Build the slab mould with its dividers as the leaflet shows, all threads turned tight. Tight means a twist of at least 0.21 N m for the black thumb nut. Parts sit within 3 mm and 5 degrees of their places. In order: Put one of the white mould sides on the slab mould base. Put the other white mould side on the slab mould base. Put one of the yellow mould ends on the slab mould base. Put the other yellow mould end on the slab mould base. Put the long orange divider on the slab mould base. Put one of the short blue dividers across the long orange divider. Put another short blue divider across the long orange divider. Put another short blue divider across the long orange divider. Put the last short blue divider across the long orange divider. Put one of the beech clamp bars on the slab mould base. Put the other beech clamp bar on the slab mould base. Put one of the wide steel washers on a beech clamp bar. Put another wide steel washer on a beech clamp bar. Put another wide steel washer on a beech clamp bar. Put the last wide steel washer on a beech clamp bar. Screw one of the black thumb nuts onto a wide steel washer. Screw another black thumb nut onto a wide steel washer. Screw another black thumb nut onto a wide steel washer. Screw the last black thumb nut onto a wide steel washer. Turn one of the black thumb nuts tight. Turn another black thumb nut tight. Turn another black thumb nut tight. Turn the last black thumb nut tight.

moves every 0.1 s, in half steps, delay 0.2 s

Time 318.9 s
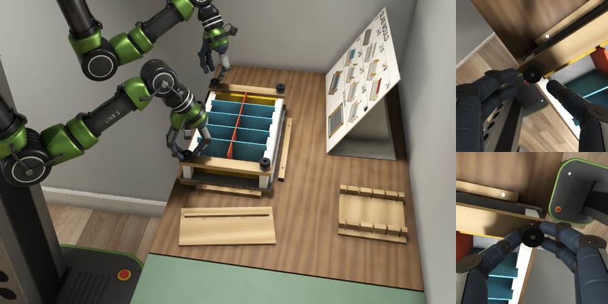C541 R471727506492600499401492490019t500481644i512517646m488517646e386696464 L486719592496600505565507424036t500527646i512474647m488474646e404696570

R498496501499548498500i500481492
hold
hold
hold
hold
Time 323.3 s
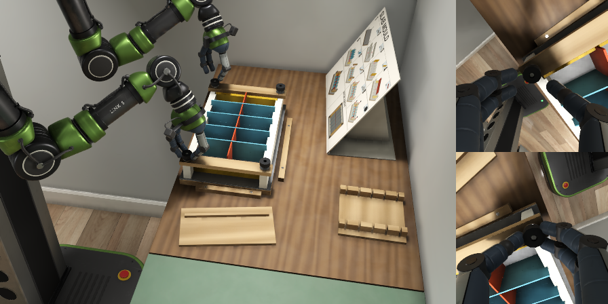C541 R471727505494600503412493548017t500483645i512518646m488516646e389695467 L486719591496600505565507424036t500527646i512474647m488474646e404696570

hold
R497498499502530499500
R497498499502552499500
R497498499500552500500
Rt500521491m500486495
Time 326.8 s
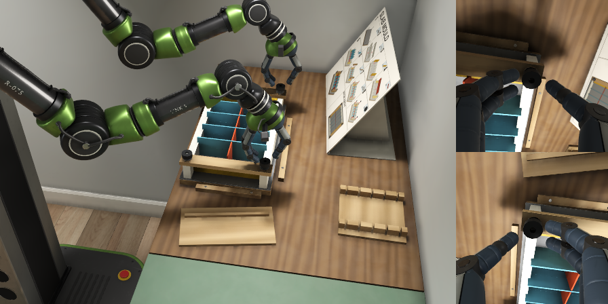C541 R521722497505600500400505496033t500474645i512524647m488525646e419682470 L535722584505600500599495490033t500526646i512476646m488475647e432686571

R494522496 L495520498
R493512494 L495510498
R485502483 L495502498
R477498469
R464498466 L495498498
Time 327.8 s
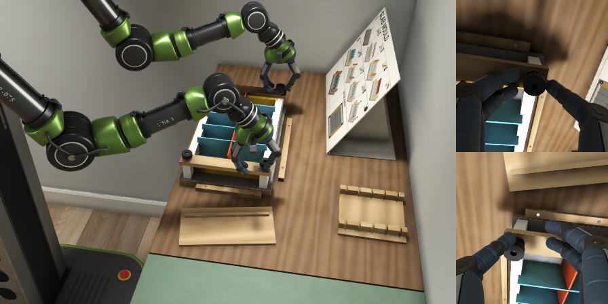C541 R513726492505600500400505496037t500471646i512524647m488525646e411687467 L534726583505600500599495490033t500526646i512476646m488475647e430687571

R501500559 L446498499
R528500551 L452500520t500498500
R547500529 L467500542
R554500506t500495501 L487500553
R544500481t500493501 L514500553t500499500
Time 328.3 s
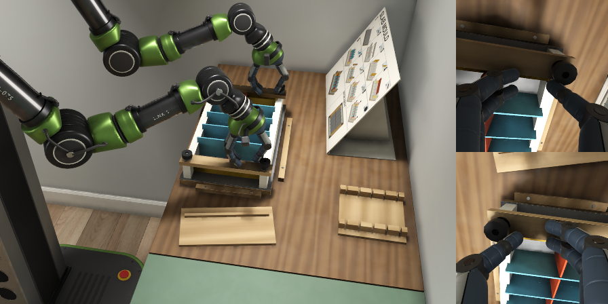C541 R511726500505600500400505496027t500480645i512524647m488525646e410687469 L525726580505600500599495490033t500526646i512476646m488475647e422691569

R531500463t500492501 L537500540t500502500
R515500448t500492501 L549500519
R498500444t500495500 L550498494t500505501
R477498451t500499500 L537496471
R460498466t500502500 L522494457t500505501
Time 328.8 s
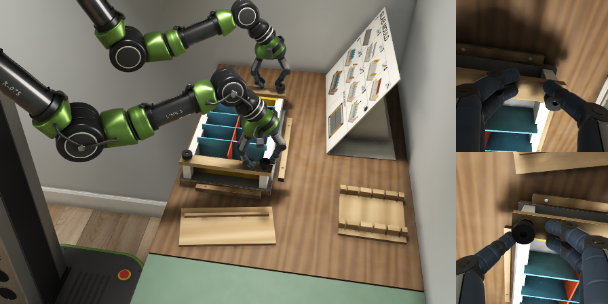C541 R518727497505600500400505495036t500471646i512524647m488525646e416684470 L529727589505600499599495490030t500522645i512476646m488475647e425689572

R448496489t500503500 L505496449
R445498510t500505499 L488496451
R456498534t500507499 L470498461
R475498554t500507498 L457498474t500497499
R502498561t500505499 L450500497
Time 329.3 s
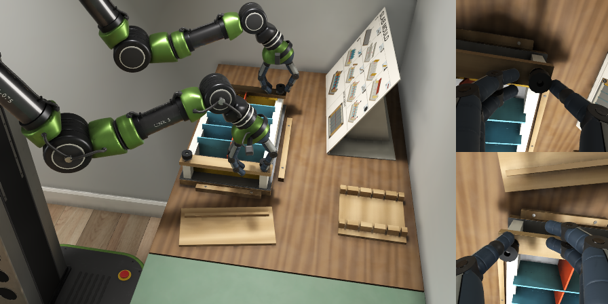C541 R511727492505600500400505496038t500470646i512524647m488525646e410688466 L533726581505600500599495490036t500529646i512476646m488475647e428688570

R529500552 L452500521t500497500
R548502531 L467502542t500498500
R554500506t500497501 L487500553t500497500
R544500481t500494502 L514500553
R531500463t500493502 L537500540
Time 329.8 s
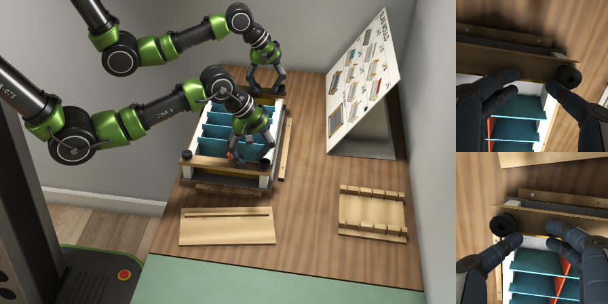C541 R513727501505600500400505496027t500481644i512524647m488525646e412686470 L524726582505600500599495490031t500524645i512476646m488475647e421691569

R515500451t500493502 L549498519t500503501
R498502444t500496501 L550498494t500505501
R477500451 L537496471
R459500464 L524496458t500506501
R448498489t500503499 L505496449
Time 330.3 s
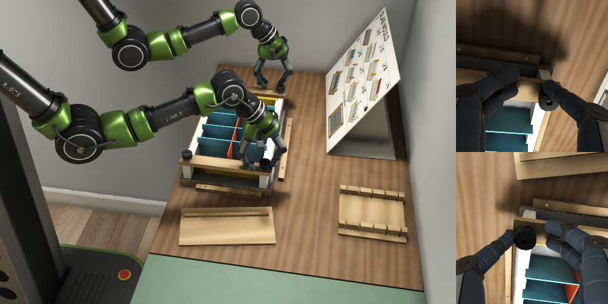C541 R518727494505600500400505496037t500470647i512524647m488525646e415685468 L532727588505600500599495491031t500524645i512476646m488475647e428688572

R445498510t500505499 L489496450
R456498534t500507498 L470496459
R473498555t500507498 L457498474t500497499
R502498561t500506499 L451500499t500497500
R527498552t500501500 L453500522t500497500
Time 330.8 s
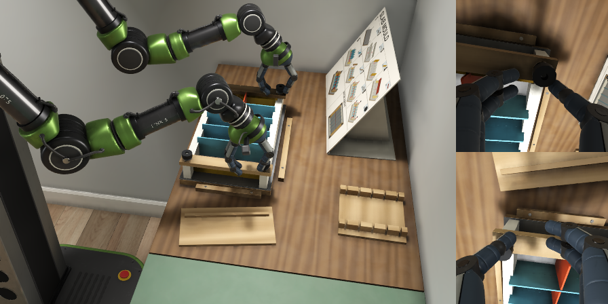C541 R509727494505600500400505497031t500476645i512524647m488525646e408688467 L530726579505600500599495490036t500529646i512476646m488475647e426689569

R547500529 L469502541t500498500
R554500506t500497501 L487502553t500497499
R551500481t500494501 L514500553
R546500465t500492502 L536500543t500502500
R532500465t500492502 L549498519
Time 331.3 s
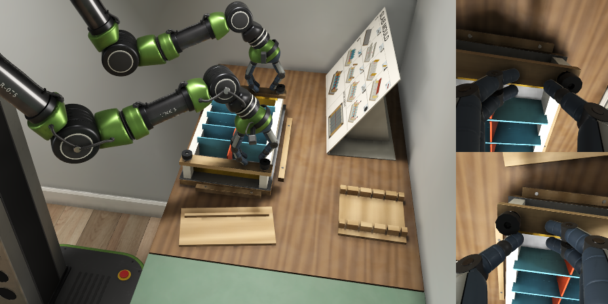C541 R515727501505600500400505496027t500481644i512524647m488525646e414685471 L524727585505600500599495490030t500523645i512476646m488475647e421691570

Rt500495501 L552498493t500504501
R503498488t500499500 L544496471t500504501
Rt500501500 L536496459
Rt500502500 L521496461t500504501
hold
